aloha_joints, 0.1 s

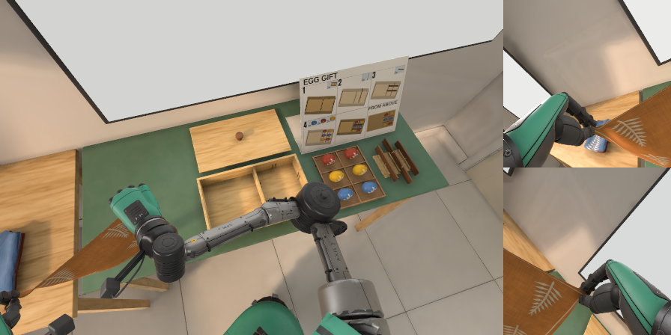R joints 78 43 -60 121 22 -87 66, 568 -114 336, 50 -3 -86, 86 -6 50, 0, tips 15 36 125, 25 48 125, 9 50 127, -10 43 56, -22 42 51. L joints 84 53 -66 122 28 -79 68, 575 156 338, 51 3 -86, -86 -6 -51, 0, tips 13 -38 125, 24 -48 125, 7 -50 127, -10 -43 56, -22 -42 51. Torso joints 254. Base. Camera 238 -159 909, 31 -34 -89, -72 -69 1
[1.466, 0.927, -1.150, 2.124, 0.494, -1.382, 1.182, 0.00, 0.013, -0.038, 0.125, 0.024, -0.048, 0.125, 0.007, -0.050, 0.127, -0.010, -0.043, 0.056, -0.022, -0.042, 0.051, 1.359, 0.750, -1.047, 2.109, 0.391, -1.526, 1.145, 0.00, 0.015, 0.036, 0.125, 0.025, 0.048, 0.125, 0.009, 0.050, 0.127, -0.010, 0.043, 0.056, -0.022, 0.042, 0.051, 0.254, 0.000, 0.000, 0.000]

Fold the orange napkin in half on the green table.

[1.465, 0.929, -1.150, 2.122, 0.494, -1.380, 1.180, 0.00, 0.016, -0.054, 0.120, 0.022, -0.041, 0.123, 0.005, -0.041, 0.122, -0.010, -0.044, 0.055, -0.021, -0.041, 0.052, 1.360, 0.747, -1.048, 2.106, 0.391, -1.526, 1.144, 0.00, 0.016, 0.052, 0.120, 0.022, 0.041, 0.122, 0.006, 0.041, 0.122, -0.010, 0.044, 0.055, -0.021, 0.041, 0.051, 0.254, -0.003, -0.048, 0.103]
